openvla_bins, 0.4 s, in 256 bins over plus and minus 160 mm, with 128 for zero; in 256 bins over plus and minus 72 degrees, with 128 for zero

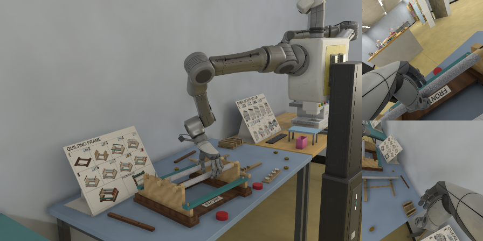R 589 -328 2294, 3 98 22, -100 1 9, 31, tips 15 27 134, 25 74 136, 6 74 136, -11 74 131. L 126 242 1598, 2 98 21, -69 -14 71, 37, tips 14 -24 134, 25 -77 136, 6 -77 135, -12 -77 131. Base. Camera 739, -3 -97 -22

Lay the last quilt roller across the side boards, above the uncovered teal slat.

128 128 128 128 128 128 75 128 128 128 128 128 128 128 128 128 128 128 128 128 109 124 128 127 128 90 128 128 128 128 128 128 128 128 128 128 128 128 128 128 128
